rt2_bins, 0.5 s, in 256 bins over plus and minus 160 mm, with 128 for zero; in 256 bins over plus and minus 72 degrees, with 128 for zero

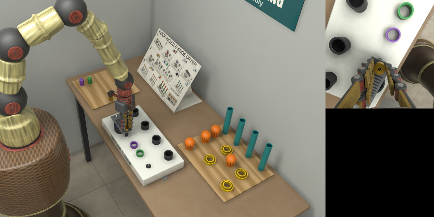R 484 87 870, -1 -1 -100, -74 -67 1, 25. Base. Camera 228 -1116 2144, 25 68 -69, 95 -31 4

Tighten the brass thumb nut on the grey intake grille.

0 128 128 128 128 127 23 213 128 128 128
